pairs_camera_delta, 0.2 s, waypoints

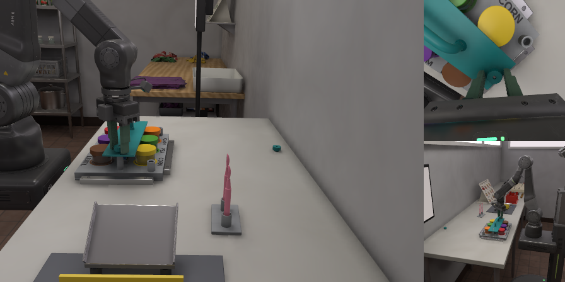R -235 13 908, -4 94 33, 78 23 -59, 34. Base. Camera 1268, 4 -94 -33

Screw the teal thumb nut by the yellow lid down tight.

position x=+0 y=+0 z=-1 rotation rx=+1.1 ry=-25.6 rz=-8.9 | base forward=+0 left=+0 turn_left=+0.0
